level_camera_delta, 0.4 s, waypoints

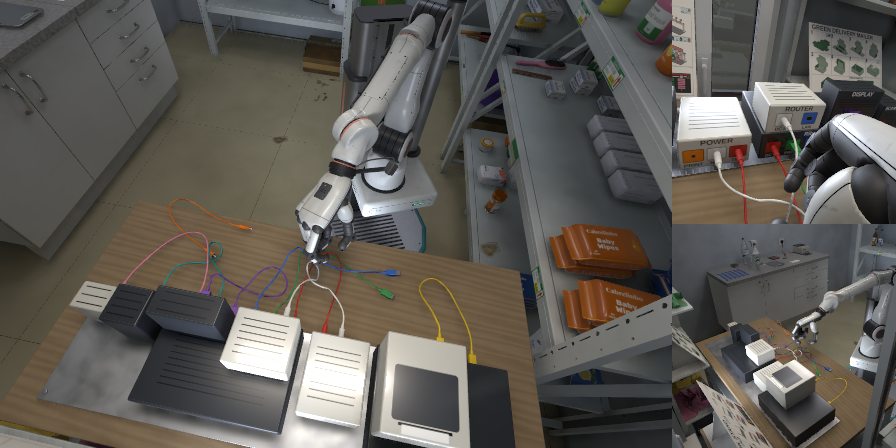R 35 702 391, 19 91 -37, -74 -12 -66, 17, tips 24 40 154, 24 96 158, 5 60 103, -14 57 94, -30 55 85. Base. Camera 810, 5 82 57, 100 -5 0

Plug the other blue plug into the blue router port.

R548511507501457499496t500501499i500494498m500502502r499500500l501500500 B500500500
